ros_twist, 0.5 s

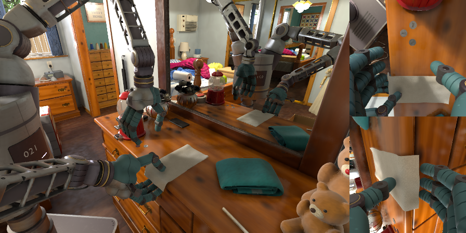R 619 60 -8, 58 58 -57, -40 -40 -82, 56, tips 0 -43 232, 37 41 235, 0 41 235, -37 41 235. L 549 236 114, -4 4 -100, 70 71 0, 109, tips 0 70 232, 37 -67 234, 0 -68 235, -37 -67 235. Camera 748 -547 562, -7 90 -42, 100 7 -1

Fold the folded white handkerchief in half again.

right_twist: {linear: {x: -0.011, y: -0.010, z: 0.035}, angular: {x: 0.00, y: 0.00, z: 0.00}}
right_gripper: {position: 0.021}
right_thumb: {thumb_x: 0.000, thumb_y: 0.027, thumb_z: 0.000}
right_index: {index_x: 0.000, index_y: -0.028, index_z: 0.000}
right_middle: {middle_x: 0.000, middle_y: -0.028, middle_z: 0.000}
right_ring: {ring_x: 0.000, ring_y: -0.028, ring_z: 0.000}
left_twist: {linear: {x: 0.000, y: 0.001, z: 0.000}, angular: {x: 0.00, y: 0.00, z: 0.00}}
left_gripper: {position: 0.110}
left_thumb: {thumb_x: 0.000, thumb_y: 0.000, thumb_z: 0.000}
left_index: {index_x: 0.000, index_y: 0.000, index_z: 0.000}
left_middle: {middle_x: 0.000, middle_y: 0.000, middle_z: 0.000}
left_ring: {ring_x: 0.000, ring_y: 0.000, ring_z: 0.000}
